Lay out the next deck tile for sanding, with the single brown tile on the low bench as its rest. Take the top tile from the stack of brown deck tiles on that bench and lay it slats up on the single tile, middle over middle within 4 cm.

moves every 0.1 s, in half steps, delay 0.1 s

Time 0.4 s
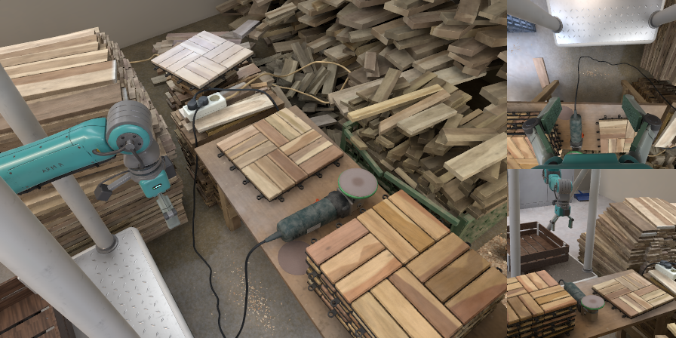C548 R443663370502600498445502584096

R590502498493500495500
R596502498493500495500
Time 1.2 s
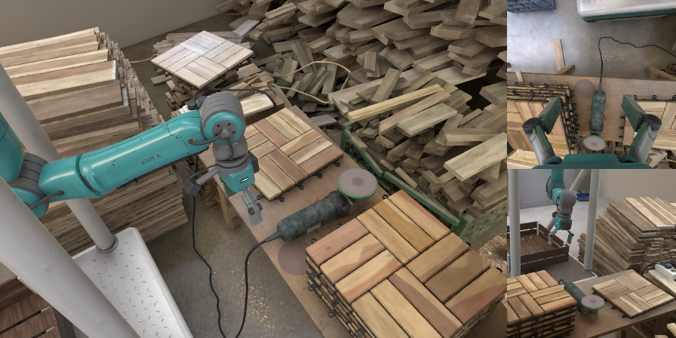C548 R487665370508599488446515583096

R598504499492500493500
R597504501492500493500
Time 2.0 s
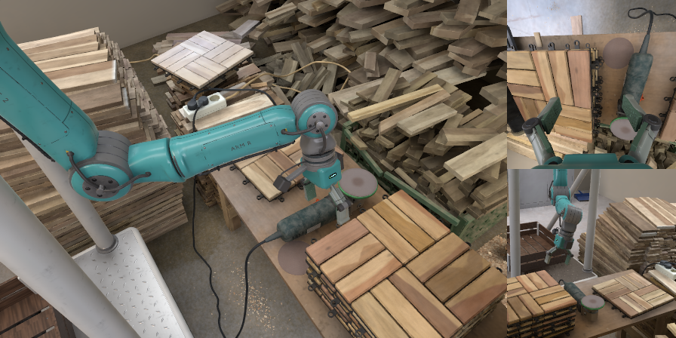C548 R532669370515596475448529580096

R587524495485500488500
R573534492483500488500
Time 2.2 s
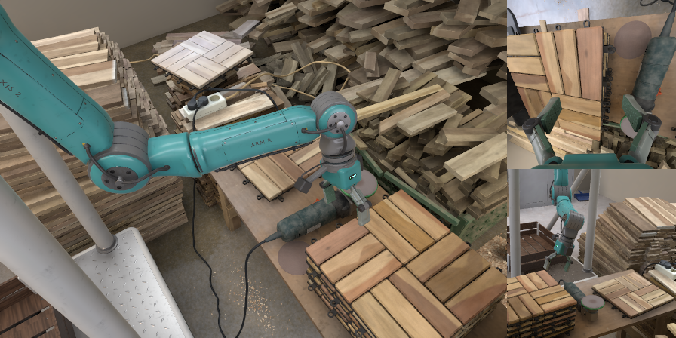C548 R542671370518594470449535579096

R547528493487500489500
R518512498
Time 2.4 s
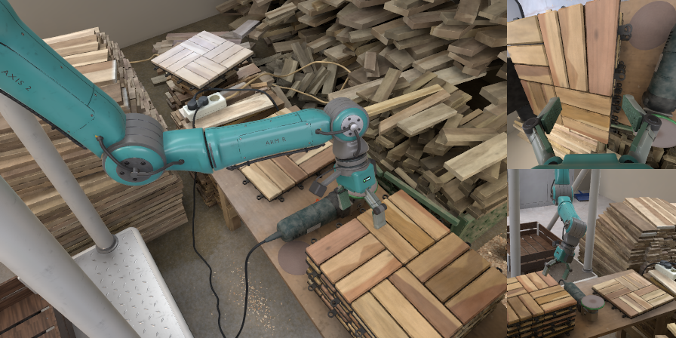C548 R550676369522591464451542576096

hold
hold
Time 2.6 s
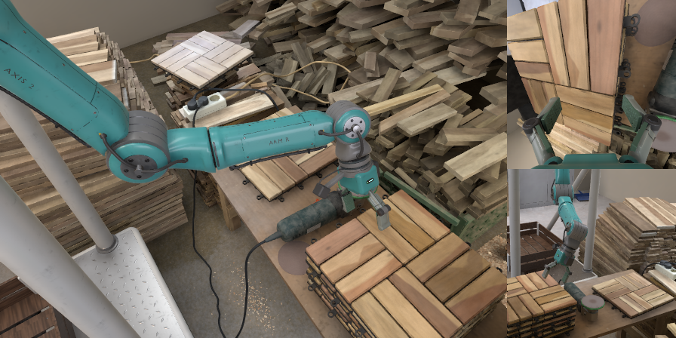C548 R551676369523590463451543576096

hold
hold
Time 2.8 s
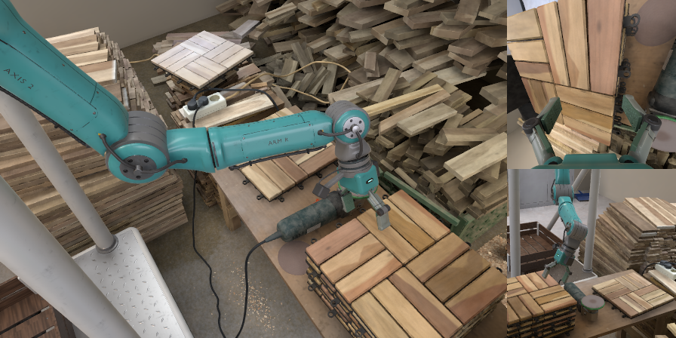C548 R551677369523590463451544576096

hold
R498496499
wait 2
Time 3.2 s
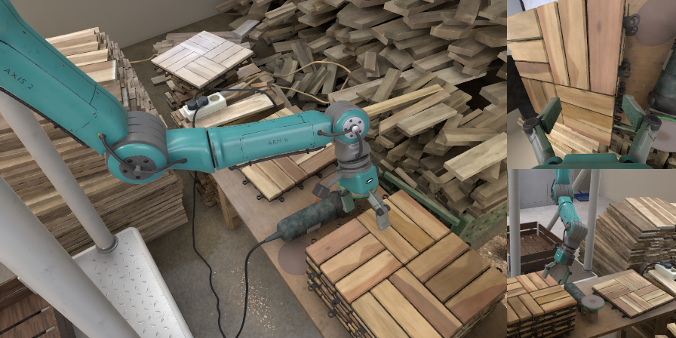C548 R551676369523590463451544576096

R499502497
R498518499
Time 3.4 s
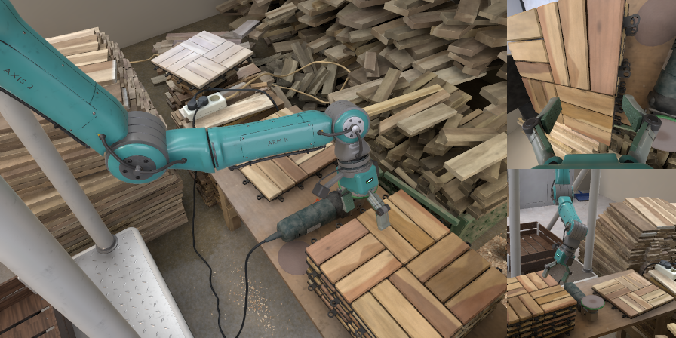C548 R551676369523590463451544576096

R500536500
R500546500
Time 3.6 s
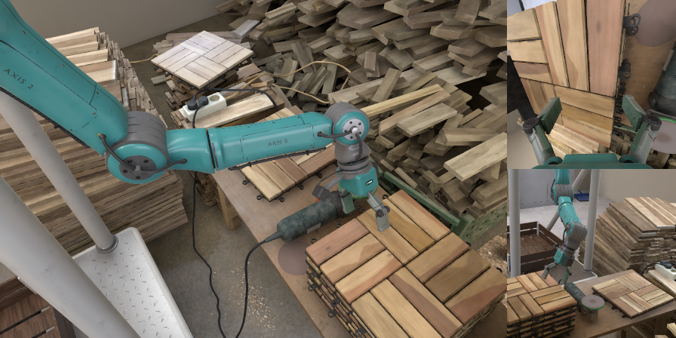C548 R551678369523590463451543576096

R500546500
R498540499
